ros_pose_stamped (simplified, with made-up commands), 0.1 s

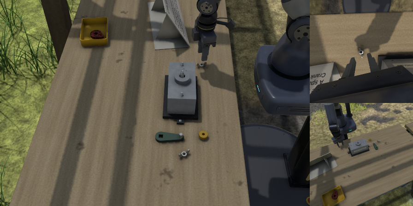R 363 -75 67, 0 0 -100, -26 97 0, 36. Base. Camera 471 964 958, 5 -66 -75, -100 -6 -1
pose: {position: {x: 0.3626, y: -0.0745, z: 0.0669}, orientation: {x: -0.130, y: 0.992, z: -0.001, w: 0.002}}
gripper: {position: 0.0358}
base: {forward: 0.0000, left: 0.0000, turn_left: 0.000}

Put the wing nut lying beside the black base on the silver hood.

pose: {position: {x: 0.3612, y: -0.0763, z: 0.0565}, orientation: {x: -0.108, y: 0.994, z: -0.001, w: 0.002}}
base: {forward: -0.0001, left: 0.0000, turn_left: 0.000}
